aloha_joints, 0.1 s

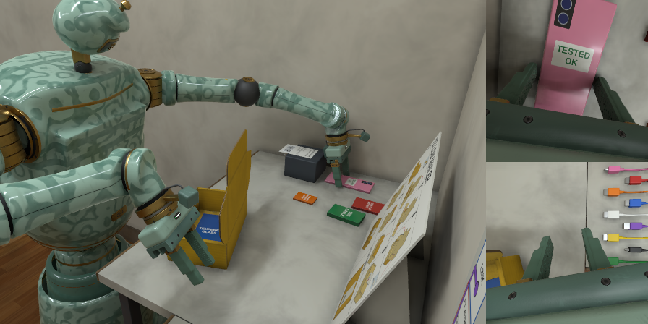R joints 112 54 -100 130 83 -89 101, 535 -203 896, 56 4 -83, 10 -100 2, 40. L joints 100 41 -100 42 120 -75 13, 700 443 794, 25 -3 -97, -13 -99 0, 78. Torso joints 200. Base. Camera 786 -617 1335, -35 83 -43, 92 39 1
[1.739, 0.716, -1.737, 0.733, 2.097, -1.314, 0.236, 0.71, 1.952, 0.949, -1.745, 2.262, 1.449, -1.551, 1.770, 0.37, 0.200, 0.000, 0.000, 0.000]

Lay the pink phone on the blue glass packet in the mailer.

[1.728, 0.715, -1.733, 0.728, 2.101, -1.303, 0.226, 0.67, 1.954, 0.947, -1.744, 2.259, 1.451, -1.551, 1.769, 0.37, 0.200, 0.000, 0.000, 0.000]
